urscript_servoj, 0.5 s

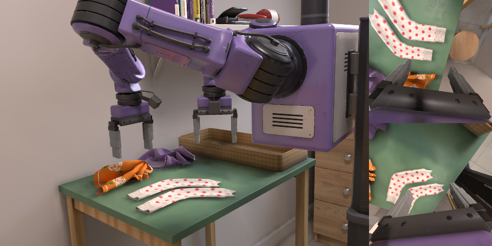R joints 109 23 74 123 -54 -88 1, 330 -8 925, 0 0 -100, -86 -51 0, 94. L joints 124 44 50 111 -49 -81 70, 468 189 925, 0 0 -100, 16 99 0, 94. Torso joints 724. Base. Camera -240 884 1185, 59 -78 -20, -80 -60 -5
servoj([1.8966, 0.4023, 1.2963, 2.1489, -0.9436, -1.5328, 0.0206]) # right
rq_move(0) # right
servoj([2.1556, 0.7729, 0.8791, 1.9455, -0.8593, -1.4202, 1.2175]) # left
rq_move(0) # left
set_torso([0.724])
set_base([0.000, 0.000, 0.0000])

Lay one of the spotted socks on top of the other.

servoj([1.8094, 0.3664, 1.2331, 2.0929, -1.0726, -1.4740, -0.0054]) # right
rq_move(140) # right
servoj([2.0683, 0.7220, 0.8524, 1.9217, -0.9592, -1.3112, 1.2168]) # left
rq_move(140) # left
